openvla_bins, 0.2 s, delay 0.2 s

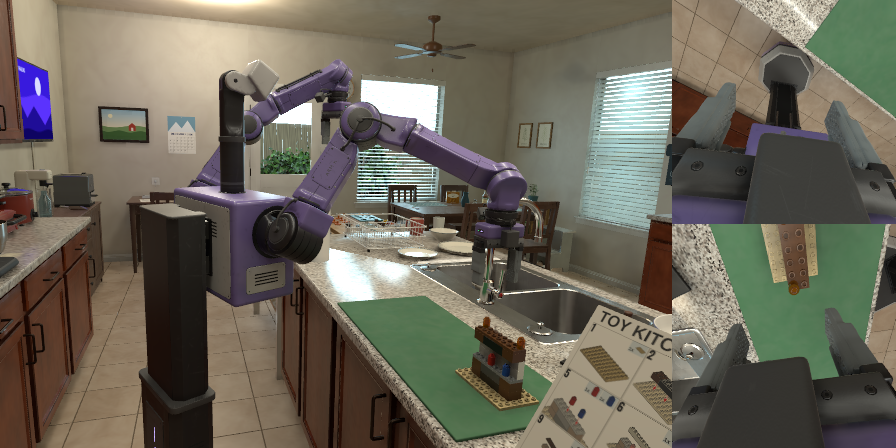R 355 119 1016, -3 98 18, -95 3 -31, 80. L 0 -272 1493, -3 98 18, 66 15 -74, 94. Base. Camera 523, 3 -98 -18

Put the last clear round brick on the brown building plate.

done
